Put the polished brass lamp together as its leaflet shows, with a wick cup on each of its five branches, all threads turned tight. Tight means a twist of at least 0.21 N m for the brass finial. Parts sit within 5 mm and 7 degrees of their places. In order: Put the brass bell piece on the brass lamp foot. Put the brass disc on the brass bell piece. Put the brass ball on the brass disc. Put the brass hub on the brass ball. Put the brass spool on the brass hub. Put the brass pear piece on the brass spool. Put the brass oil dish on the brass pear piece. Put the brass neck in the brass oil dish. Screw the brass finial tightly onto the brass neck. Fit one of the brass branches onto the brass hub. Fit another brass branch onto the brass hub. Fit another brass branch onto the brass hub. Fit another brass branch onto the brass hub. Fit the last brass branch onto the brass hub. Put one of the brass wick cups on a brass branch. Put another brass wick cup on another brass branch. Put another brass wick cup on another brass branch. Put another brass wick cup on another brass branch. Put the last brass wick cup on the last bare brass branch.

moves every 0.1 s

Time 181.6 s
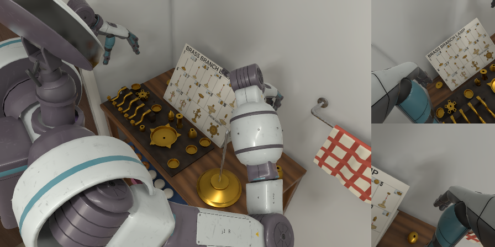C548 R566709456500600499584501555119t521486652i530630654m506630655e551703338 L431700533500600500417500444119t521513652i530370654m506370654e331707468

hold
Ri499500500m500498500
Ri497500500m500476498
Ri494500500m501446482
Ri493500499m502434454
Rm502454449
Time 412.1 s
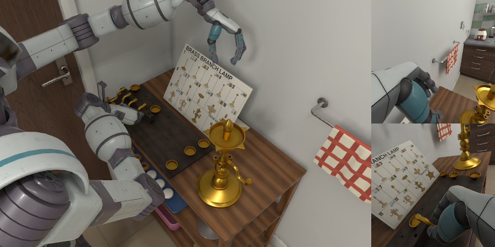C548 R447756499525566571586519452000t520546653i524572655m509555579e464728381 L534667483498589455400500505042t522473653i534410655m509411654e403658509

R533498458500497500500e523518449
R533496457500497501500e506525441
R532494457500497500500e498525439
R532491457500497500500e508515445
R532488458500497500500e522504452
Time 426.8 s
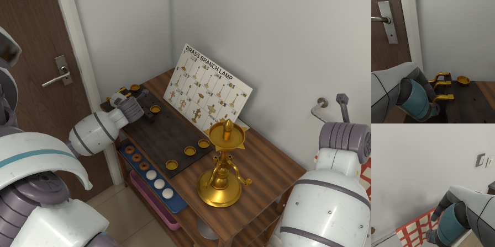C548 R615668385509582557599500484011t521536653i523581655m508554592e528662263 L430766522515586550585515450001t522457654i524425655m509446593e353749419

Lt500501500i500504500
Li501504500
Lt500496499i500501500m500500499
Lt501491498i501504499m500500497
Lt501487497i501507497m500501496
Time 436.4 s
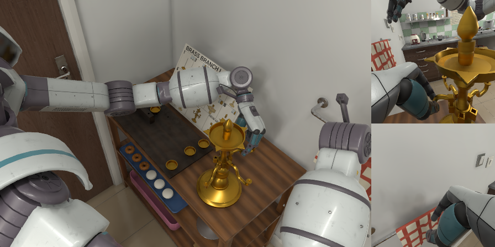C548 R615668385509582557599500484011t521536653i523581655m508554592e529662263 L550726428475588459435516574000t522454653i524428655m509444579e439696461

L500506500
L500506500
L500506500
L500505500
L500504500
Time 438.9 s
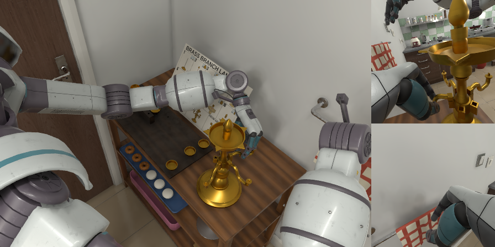C548 R615668385509582557599500484011t521536653i523581655m508554592e529662263 L550730428482590460436521574000t522456654i524427655m509444579e436700461

Lt500500499i500499500
Lt501500500
Lt500504500i499495500m500500501
Lt500508500i499494500m500500502
Lm500501509
Lt499503500i500498500m500501506
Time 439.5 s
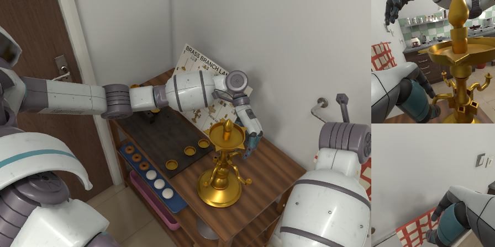C548 R615668385509582557599500484011t521536653i523581655m508554592e529662263 L550730428482590460436521574010t522463653i523421655m509445582e436700461

Lm500501508
Lm500500507
L501495502
L502486505
L502483509500497500500
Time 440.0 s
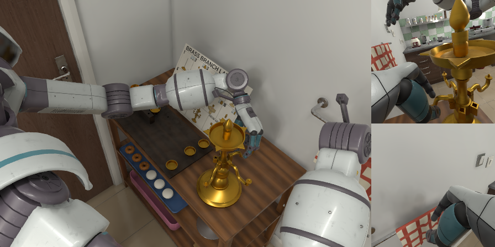C548 R615668385509582557599500484011t521536653i523581655m508554592e529662263 L550728429482590460436521574011t521464653i523420655m509446592e437699462

L500488513500493501500
L497498516499489502500
L494506519499485502500
L492512519499482502500
L491514519499481502500
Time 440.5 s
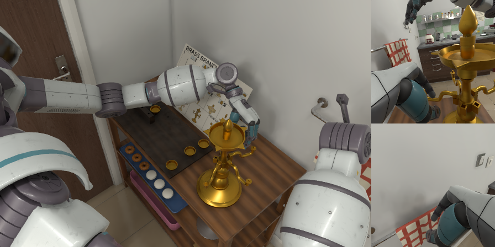C548 R615669385509582557599500484011t521536653i523581655m508554592e529662263 L548727437489589456421519558011t521464653i523420655m509446592e427704467

L491513518499481502500
L491512518498481501500
L491512517498481501500
L491513517498481501500
L491512517498481501500
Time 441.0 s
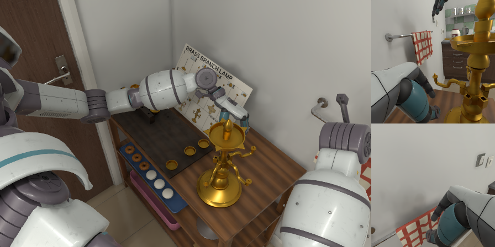C548 R615668385509582557599500484011t521536653i523581655m508554592e528662263 L544734446502587452405517526011t521464653i523420655m509446592e410715469

L490512517498481502500
L489511517498482502500
L489510516498482501500
L489511517498481500500
L488511516498481500500
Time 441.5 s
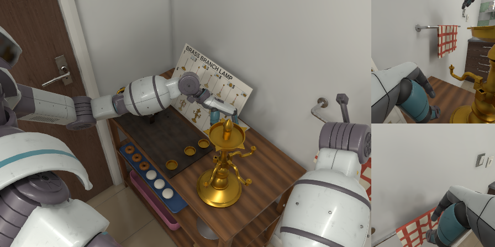C548 R615668385509582557599500484011t521536653i523581655m508554592e528662263 L539740456517586451401515491011t521464653i523420655m509446592e395723468

L488510516498481501500
L488509516498481501500
L487510515498481500500
L486510516498481500500
L486509516498482500500
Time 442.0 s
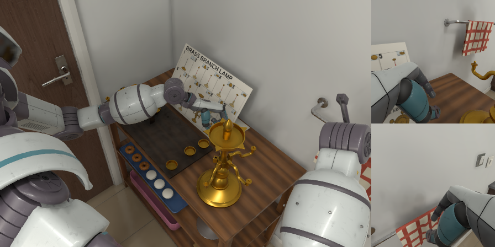C548 R615669385509582557599500484011t521536653i523581655m508554592e529662263 L533745465533584456410512457011t521464653i523420655m509446592e382732461

L486508516498482500500
L485509516498481500500
L484509515498481500500
L484508515499481500500e487514473
L483507516499481500500
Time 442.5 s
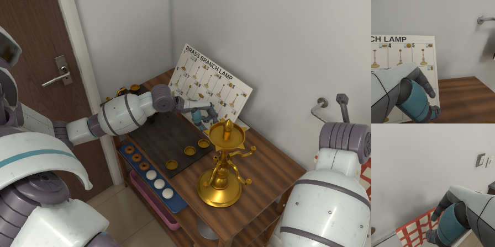C548 R615668385509582557599500484011t521536653i523581655m508554592e528662263 L525749474546582466430510429011t521464653i523420655m509446592e373740449

L482507516498481500500
L481508516498481500500e488510478
L481507516498481499500e486507486
L480506516499481499500e485504491
L479506515499481499500e487505488
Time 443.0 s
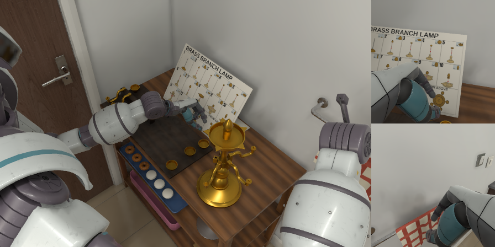C548 R615668385509582557599500484011t521536653i523581655m508554592e529662263 L514752483557580481459508409011t521464653i523420655m509446592e366744439

L478504516499481499500e491506483
L477506515498481499500e490504487
L476504516498481499500e490502491
L474504517499481499500e488501497
L473504517499481499500e490503492
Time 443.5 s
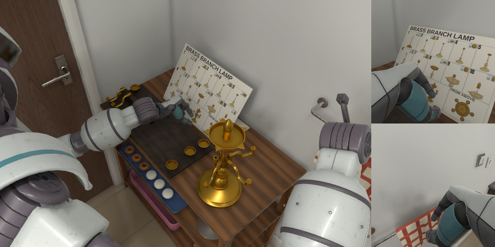C548 R615668385509582557599500484011t521536653i523581655m508554592e528662263 L502754493563577500493506400011t521464653i523420655m509446592e359746433

L471503518499481499500e494504484
L469501518499480499500e492502491
L467502518499480499500e489501497
L464502520500481498500e490502491
L461500522500481498500e492503484
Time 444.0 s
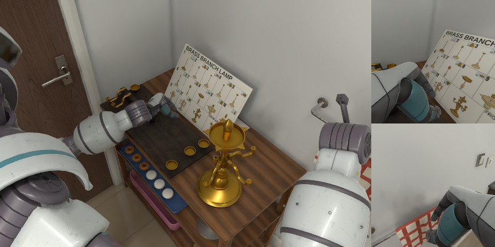C548 R615669385509582557599500484011t521536653i523581655m508554592e528662263 L484754504563575521527504404011t521464653i523420655m509446592e353747428

L456500522499481499500e492503482
L454498523500481499500t500501500i500499500e491503484
L452499523500483499500e488502486
L451499523500485499500e486501489
L450498522500486499500e483499492
